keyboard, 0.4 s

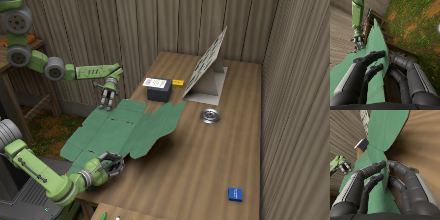R -182 809 720, 53 32 78, 55 57 -61, 0, tips 19 -3 144, 18 9 146, -18 4 145, -18 -10 147. L -301 845 1096, -10 31 -95, -39 86 33, 0, tips 18 7 146, 18 -5 145, -18 -9 147, -18 4 146. Base. Camera 1640, 0 61 79, 100 0 0

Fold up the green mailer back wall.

R> a7 f4 w2 k5 q5 l10 thumb -1 -1 1 middle 0 1 1 ring 0 1 -2 L> d8 r13 s2 i1 q7 j15 index 0 -1 1 middle 0 1 -2
